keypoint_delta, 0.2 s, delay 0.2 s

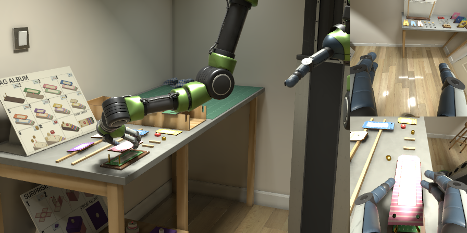R -172 488 1608, 33 64 69, 93 -13 -33, 56, tips 0 -37 146, 12 41 147, -12 32 147. L 281 151 855, -43 57 -70, -85 -1 52, 126, tips 0 75 145, 12 -74 147, -12 -74 147. Base. Camera 547, 0 24 97, 100 0 0

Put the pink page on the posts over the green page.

R497501488512497497484501508t500508499i500500500m500484496 L500500500 B500500500
